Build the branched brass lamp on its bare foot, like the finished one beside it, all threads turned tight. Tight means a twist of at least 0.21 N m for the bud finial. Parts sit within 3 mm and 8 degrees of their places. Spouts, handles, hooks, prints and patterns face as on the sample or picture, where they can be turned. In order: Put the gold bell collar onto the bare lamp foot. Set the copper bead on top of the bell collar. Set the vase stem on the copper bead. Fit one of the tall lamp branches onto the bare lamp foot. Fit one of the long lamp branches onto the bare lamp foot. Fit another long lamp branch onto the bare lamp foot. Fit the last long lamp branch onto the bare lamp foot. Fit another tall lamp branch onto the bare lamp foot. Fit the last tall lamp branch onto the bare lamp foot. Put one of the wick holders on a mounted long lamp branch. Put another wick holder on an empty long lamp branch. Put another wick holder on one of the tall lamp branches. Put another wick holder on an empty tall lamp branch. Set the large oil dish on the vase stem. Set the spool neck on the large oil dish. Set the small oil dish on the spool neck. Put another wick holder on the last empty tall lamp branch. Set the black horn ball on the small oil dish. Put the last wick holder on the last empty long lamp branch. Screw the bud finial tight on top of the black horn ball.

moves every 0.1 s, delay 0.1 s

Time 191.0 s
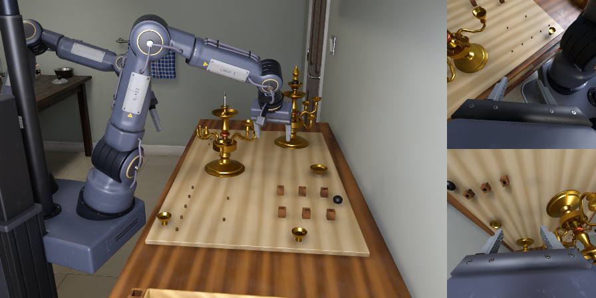C521 R537601534515588545405499533080e456523497 L437601553539582457426500433060e339531581

R542530509503511498500 L465485523501492500500
R539528514506511496500 L464486516500492500500
R538528521508511495500 L463487512500492500500
R535526526510511494500 L465489509500492501500
R533524529510511493500 L467490508500493501500
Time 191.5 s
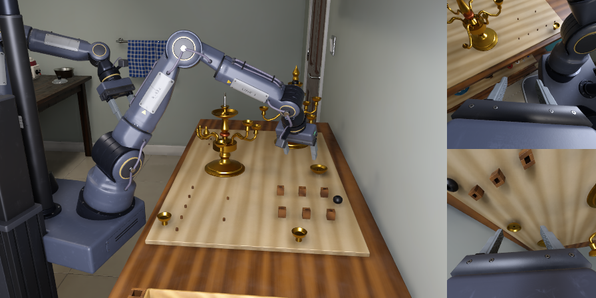C521 R560617541527584547414500551080e473534518 L419593565546582464437501422060e318525570

R528519527509510492500 L475492506500495500500
R523515523509509492500 L485495503500497500500
R515509515507507494500 L494498501
R507504509504505497500
R501499504
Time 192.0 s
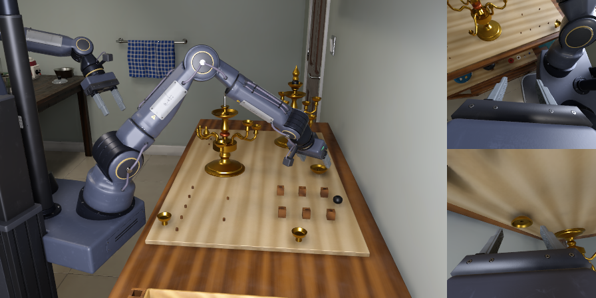C521 R574628553545572553423501564080e482543522 L408590568548582468444500417060e309523558

R499498501501501499500
hold
hold
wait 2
L498499499
R498498500
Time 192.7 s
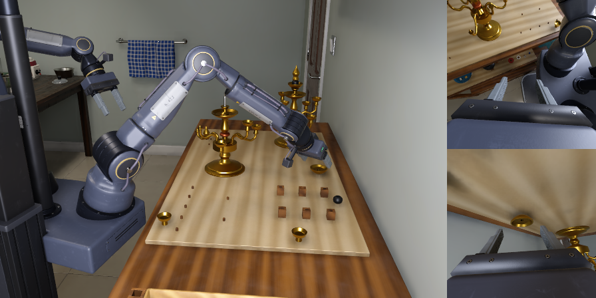C521 R575628555547571553425500566080e482543522 L408590568548582468444500417060e309523559

hold
hold
hold
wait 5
R505507506
R510515512
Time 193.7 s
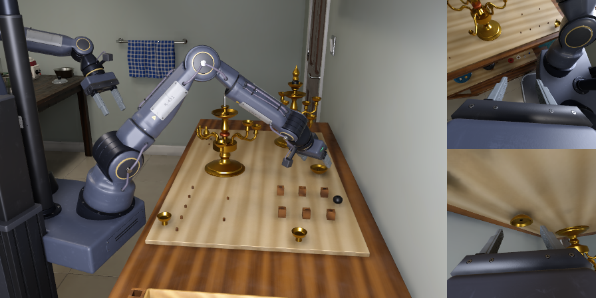C521 R575628555547571553425500566080e482542522 L408590568548582468444500417060e309523558

R510517513
R508512510
R504506505
R501501501
R499499500
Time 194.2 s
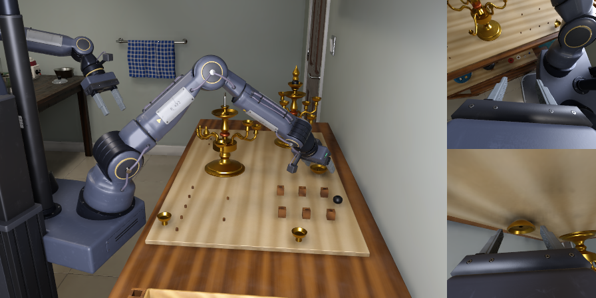C521 R580635560547571553425500566080e487550526 L408590568548582468444500417060e309523558

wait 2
R499499499500500500460
R499499499500500500460
R499498499500500500460
R499498500500500500460
R499498500500500500460
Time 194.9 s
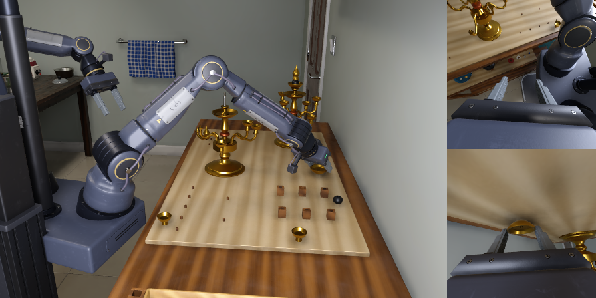C521 R580635560547571553425500566056e487550527 L408590568548582468444500417060e309523558

R499498499500500500490
R498496499501500500490
R496486497501499499490
R493475493
R485471484500497500500
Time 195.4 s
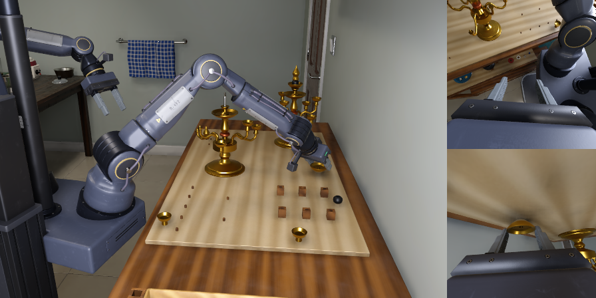C521 R579632560547570554424500566056e486549526 L408590568548582468444500417060e309523558

R476471476500494500500
R471472469500493500500e480475479
R468473467500493500500
R467474466500492500500
R466473467500492500500
